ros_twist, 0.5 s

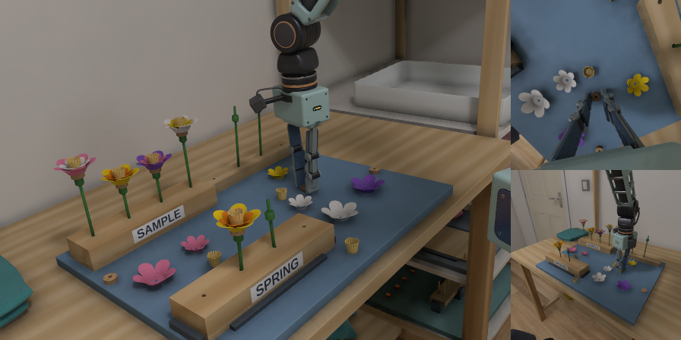R 567 140 42, 0 0 -100, 99 16 0, 23. Base. Camera -259 545 470, 86 -32 -40, -38 -92 -10

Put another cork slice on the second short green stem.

twist: {linear: {x: -0.012, y: 0.011, z: 0.045}, angular: {x: 0.00, y: 0.00, z: 0.00}}
gripper: {position: 0.016}
cmd_vel: {linear: {x: 0.000, y: 0.000}, angular: {z: 0.000}}
